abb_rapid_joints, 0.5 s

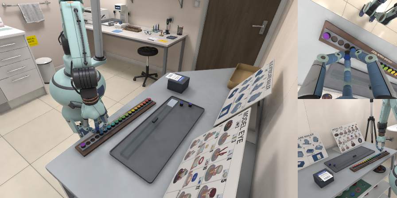R joints 32 28 121 8 26 -123, 341 -219 76, 0 1 -100, 9 100 1, 14, tips 0 -16 146, 13 8 146, -12 8 147. Torso joints 300. Base. Camera 798 -527 604, -44 69 -58, 84 55 2
MoveAbsJ [31.7,27.7,121.1,7.9,26.3,-123.4], vmax, fine, tool0;
g_MoveTo 14.0;
Set_thumb [0.0,-15.6,146.3];
Set_index [13.1,7.5,145.9];
Set_middle [-12.2,7.5,146.7];
Set_torso [299.9];
Set_base [0.0,0.0,0.0];

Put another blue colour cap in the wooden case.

MoveAbsJ [32.6,29.7,121.8,8.6,23.8,-124.4], vmax, fine, tool0;
g_MoveTo 0.0;
Set_thumb [0.0,-6.1,141.7];
Set_index [2.6,1.5,140.4];
Set_middle [-0.6,-1.6,140.1];
Set_base [-0.1,0.0,0.0];
